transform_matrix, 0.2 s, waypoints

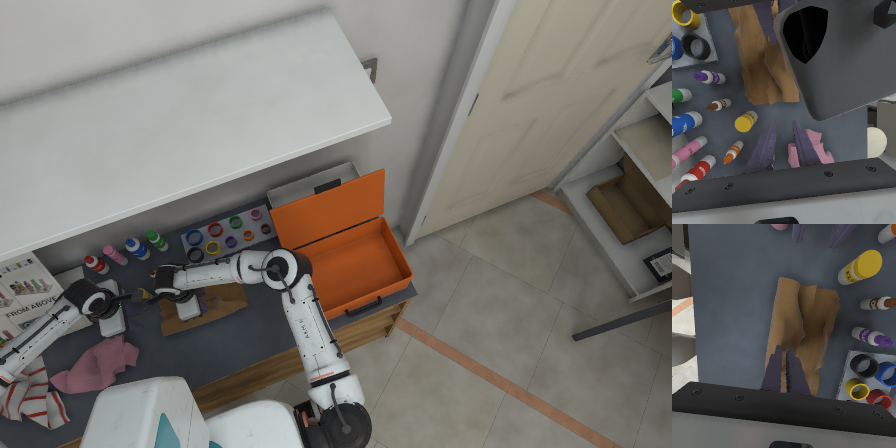R 475 13 54, 0 0 -100, 100 -2 0, 8. L 491 177 96, 0 -1 -100, -100 1 0, 31. Base. Camera 63 -234 1281, 38 -15 -91, -38 -93 -1
right matrix: 0.016 1.000 -0.002 0.475 1.000 -0.016 -0.004 0.013 -0.004 -0.002 -1.000 0.054; gripper: 0.008
left matrix: -0.014 -1.000 0.001 0.491 -1.000 0.014 -0.008 0.177 0.008 -0.001 -1.000 0.096; gripper: 0.031
base: 0.000 0.000 0.000

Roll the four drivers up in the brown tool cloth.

right matrix: 0.016 1.000 -0.002 0.474 1.000 -0.016 -0.004 0.013 -0.004 -0.002 -1.000 0.044; gripper: 0.005
left matrix: -0.014 -1.000 -0.002 0.488 -1.000 0.014 -0.005 0.179 0.005 0.002 -1.000 0.096
